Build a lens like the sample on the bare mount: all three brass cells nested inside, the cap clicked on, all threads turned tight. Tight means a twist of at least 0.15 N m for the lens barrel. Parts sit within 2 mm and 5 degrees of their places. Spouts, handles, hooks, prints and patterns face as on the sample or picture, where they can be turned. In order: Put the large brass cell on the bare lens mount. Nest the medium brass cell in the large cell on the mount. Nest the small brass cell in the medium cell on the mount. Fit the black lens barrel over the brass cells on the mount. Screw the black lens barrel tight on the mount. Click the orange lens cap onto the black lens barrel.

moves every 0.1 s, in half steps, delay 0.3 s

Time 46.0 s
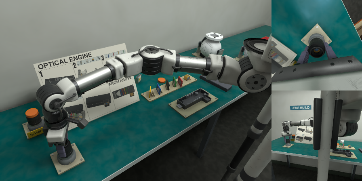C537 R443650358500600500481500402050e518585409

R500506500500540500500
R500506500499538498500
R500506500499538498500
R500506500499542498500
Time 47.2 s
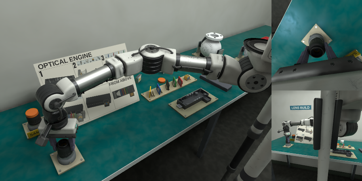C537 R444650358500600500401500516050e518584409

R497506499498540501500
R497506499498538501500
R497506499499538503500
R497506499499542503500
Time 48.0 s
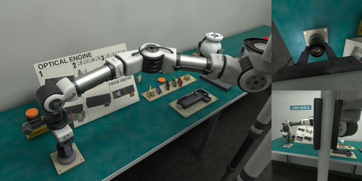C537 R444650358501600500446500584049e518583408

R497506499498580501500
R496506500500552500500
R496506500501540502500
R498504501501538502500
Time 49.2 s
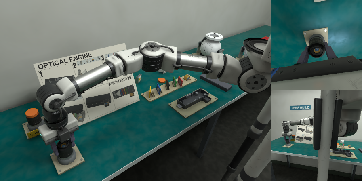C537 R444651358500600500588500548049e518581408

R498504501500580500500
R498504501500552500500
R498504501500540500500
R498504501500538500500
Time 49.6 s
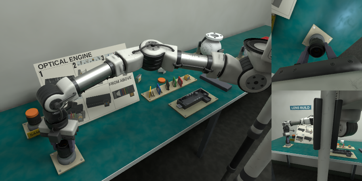C537 R444651358500600500598500478049e518579408

R498504501499538498500
R498504501499536498500
R498504501500522500500
hold
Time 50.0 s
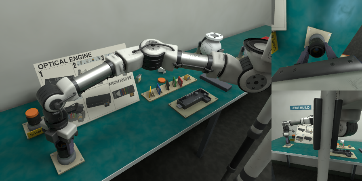C537 R444651358500600500587500451049e518579408

hold
R500500500
hold
hold
hold
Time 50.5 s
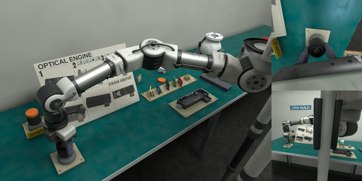C537 R444651358499600500582501443049e518579408

R500500500500500500510
R500500500500500500509
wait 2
R500502500500496500500
R498502501500464500500
R498502501500422500500
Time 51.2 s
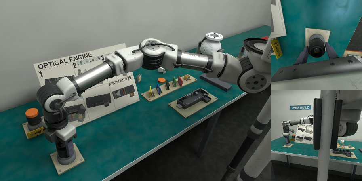C537 R444651358500600500582501443059e518578408

R500502500500398500500
R500502500500392500500
R500502500500390500500
R500500500500390500500
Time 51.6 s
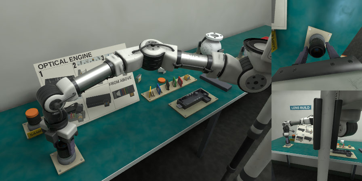C537 R443651358500600500598500478058e518580408

R500500500501390502500
R500500500501392502500
R500500500500392500500
R500500500500390500500
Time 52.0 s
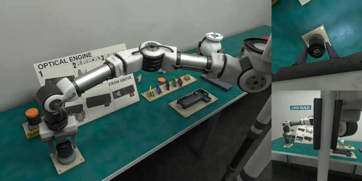C537 R443651358500600500582500557058e518581408

R500500500500390500500
R500500500501390502500
R499500498501392502500
R500500500500392500500
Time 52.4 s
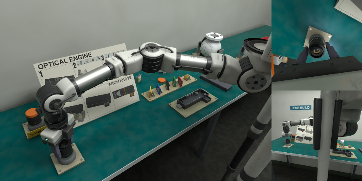C537 R443651358500600500514500599058e518582409

R500500500500390500500
R500500500500390500500
R500500500500392500500
R500500500500392500500
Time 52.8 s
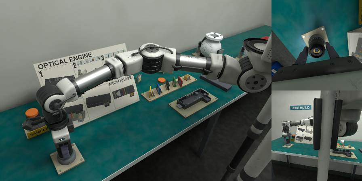C537 R443651358500600500437500578058e518583409

R500500500500390500500
R500500500500390500500
R500500500501392502500
R500500500501392502500
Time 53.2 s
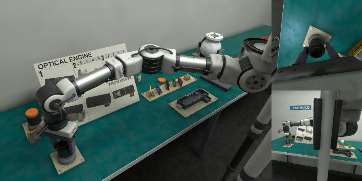C537 R443651358500600500400500507058e518584409

R500500500500390500500
R502500499500390500500
R502500499500390500500
R500500500500392500500
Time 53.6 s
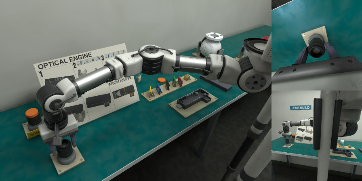C537 R443651358500600500427500432058e518585409

R498500501500392500500
R500500500500394500500
R500500500500428500500
R500500500500470500500
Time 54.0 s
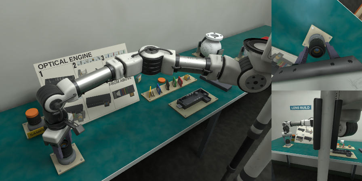C537 R444651358500600500500500400058e518585409

hold
R500500500501500502488
hold
hold
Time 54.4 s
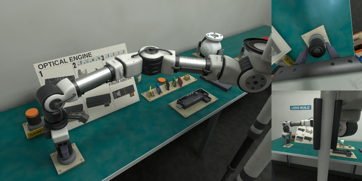C537 R443651358500600499543499410058e518586409

hold
hold
hold
hold
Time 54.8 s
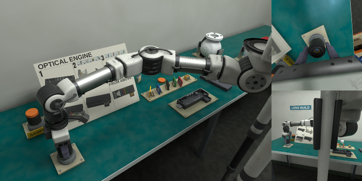C537 R444651358499600500542500409050e518585409

R500500500500500500496
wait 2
R500500500499546498500
R500500500499592498500
R500500500499608498500
R500500500499608498500
R500500500499610498500
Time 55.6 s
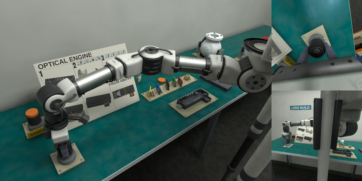C537 R444651358500600500520500402050e518585409

R500500500499610498500
R500500500500610500500
R500500500500604500500
R500500500500578500500
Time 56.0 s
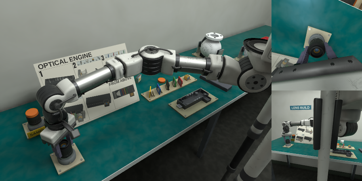C537 R444651358500600500442500419050e518585409

R500500500500552500500
R500500500500538500500
R500500500500536500500
R500500500500536500500
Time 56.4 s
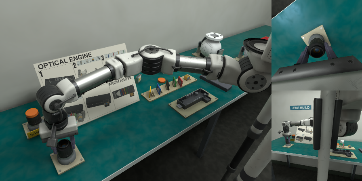C537 R444651358500600500404500472050e518584409

R500500500498536501500
R500500500498536501500
R500500500500536500500
R500500500500536500500
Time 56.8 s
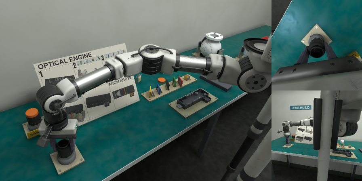C537 R444651358500600500400500500050e518584409

R500500500500536500500
R500500500500534500500
R500500500500540500500
R500500500500566500500
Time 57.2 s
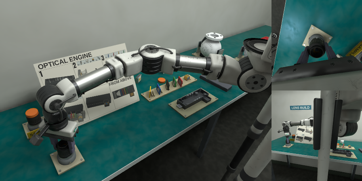C537 R444651358500600500404500527050e518584409

R500500500500594500500
R500500500500606500500
R498500501500604500500
R498500501500578500500
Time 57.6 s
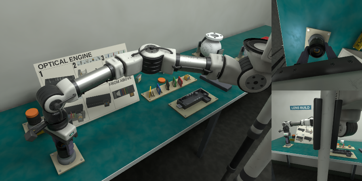C537 R444651358500600500423500564050e518583409

R498500501498552501500
R500500500498540501500
R500500500500536500500
R500500500500536500500
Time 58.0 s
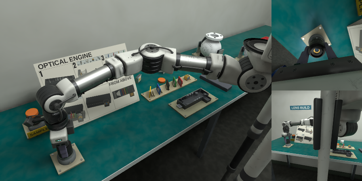C537 R444651358500600500479500598050e518583409

R498500501498540501500
R498500501498566501500
R498500501500594500500
R500500500498606501500
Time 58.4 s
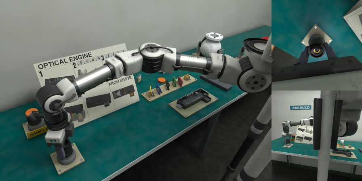C537 R444651358500600500508500600050e518582408

R498500501498608501500
R498500501500610500500
R498500501500604500500
R498500501498578501500
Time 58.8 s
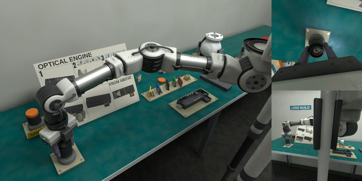C537 R444651358500600500569500572050e518581408

R498500501498552501500
R498500501500540500500
R500500500500536500500
R500500500500536500500
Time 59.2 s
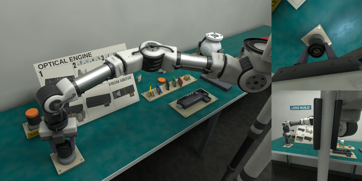C537 R444651358500600500599500514050e518580408

R498500501500536500500
R498500501500536500500
R500500500500536500500
R500500500500536500500
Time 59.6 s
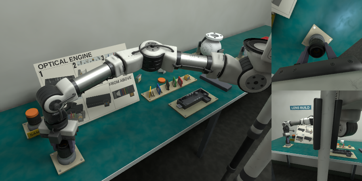C537 R444651358500600500599500485050e518580408

R500500500500534500500
R498500501500534500500
R498500501500534500500
R500500500500522500500
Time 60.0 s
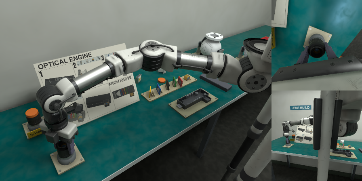C537 R444651358500600500591500459050e518580408

hold
hold
R500500500500500500510
R500500500500500500509
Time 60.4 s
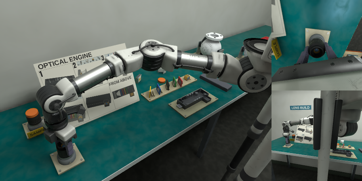C537 R444651358500600500582500442050e518579408

hold
hold
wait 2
R500500500500492500500
R500500500500454500500
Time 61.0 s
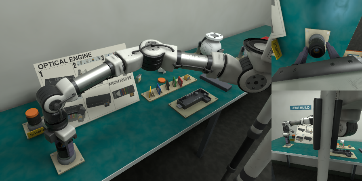C537 R444651358500600500582500442059e518579408

R500500500500412500500
R498500501500394500500
R500500500500392500500
R500500500500392500500
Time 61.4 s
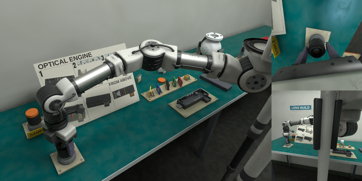C537 R444651358500600500593500463059e518580408

R500500500500390500500
R500502500500390500500
R500500500500390500500
R500500500498392501500
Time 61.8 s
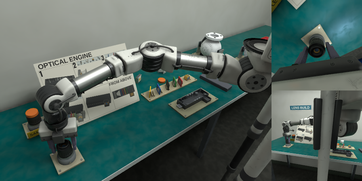C537 R443651358500600500591500542059e518581408

R500500500498392501500
R500500500501390502500
R500500500501390502500
R500500500500390500500
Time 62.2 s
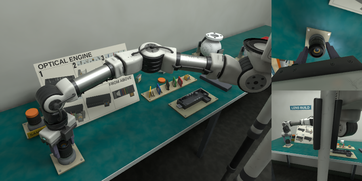C537 R444651358500600500531500595059e518582409

R500500500500390500500
R499500498500392500500
R500500500500392500500
R500500500500390500500
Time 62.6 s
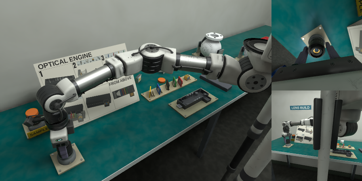C537 R444651358500600500450500587059e518583409

R500500500500390500500
R500500500500390500500
R500500500501392502500
R500502500501392502500
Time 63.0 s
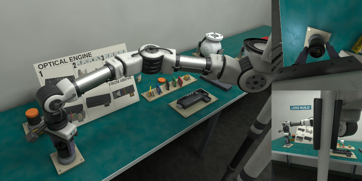C537 R443651358500600500403500523059e518584409

R500502500500390500500
R500500500500390500500
R500500500500390500500
R500500500500392500500
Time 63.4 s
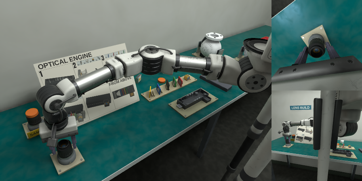C537 R443651358500600500417500444059e518585409

R500500500500392500500
R500500500500390500500
R500500500500398500500
R500500500500436500500
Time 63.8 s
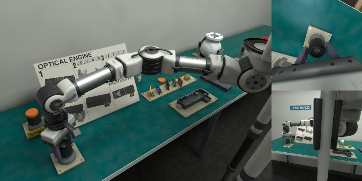C537 R443651358500600500484500401059e518585409

hold
hold
R500500500501500502487
hold
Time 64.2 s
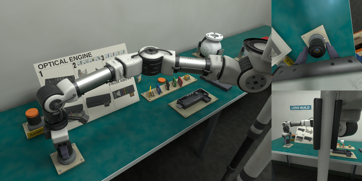C537 R443651358500600500543499409059e518586409

hold
hold
hold
hold
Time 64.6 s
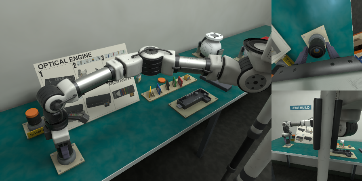C537 R443651358499600500543500410059e518586409

hold
hold
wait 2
R500500500500500500495
hold
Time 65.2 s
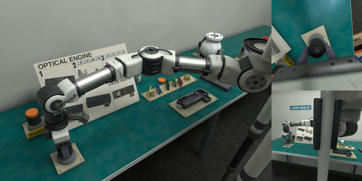C537 R444651358499600500543500410050e518586409

hold
R500500500499546498500
R500500500499592498500
R500500500499608498500
R500500500499608498500
R500500500499610498500
R500500500499610498500
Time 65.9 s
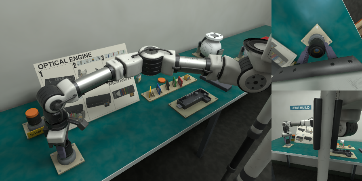C537 R444651358500600500490500401050e518585409

R500500500499608498500
R500500500497604499500
R500500500498580501500
R500500500500552500500
